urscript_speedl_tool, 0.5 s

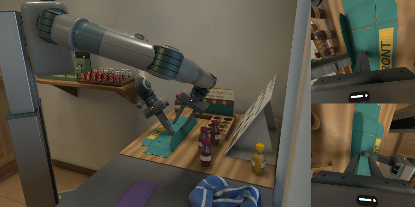R 95 498 1154, -44 87 22, -78 -49 38, 40. L 58 544 1173, 52 82 -25, -74 57 36, 0. Base. Camera 561, -1 32 95, 100 4 0

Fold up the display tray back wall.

speedl(in_tool([-0.038, 0.007, -0.048, -0.11, 0.00, 0.00]), a=5) # right
rq_move(191) # right
speedl(in_tool([-0.002, 0.005, -0.048, -0.13, 0.00, 0.01]), a=5) # left
rq_move(255) # left
set_base([0.000, 0.000, 0.000])
